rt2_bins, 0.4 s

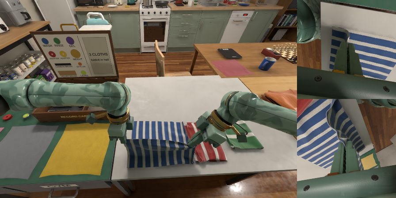R 358 -164 899, -14 46 -88, -95 19 25, 2. L 373 97 896, -15 0 -99, 99 -4 -15, 2. Base. Head 0 46. Camera 160 0 1340, 70 0 -72, 0 -100 0

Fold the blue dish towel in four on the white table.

0 128 128 102 128 128 128 255 128 128 102 128 128 128 254 128 128 128 128 128
